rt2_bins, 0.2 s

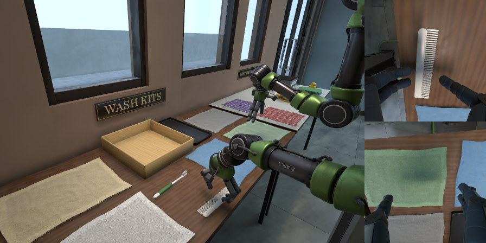R 378 -359 154, 0 0 -100, 0 100 0, 126, tips 0 -75 146, 12 74 147, -12 74 147. L 290 162 33, 0 0 -100, 100 -9 0, 49, tips 0 34 130, 12 -33 132, -12 -33 132. Base. Camera 52 669 546, 58 -71 -41, -76 -64 4

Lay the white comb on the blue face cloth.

0 128 128 128 128 128 128 0 128 128 128 128 128 128 128 128 128 128 128 119 128 129 128 155 128 128 128 128 128 128 128 128 128 128 128 128
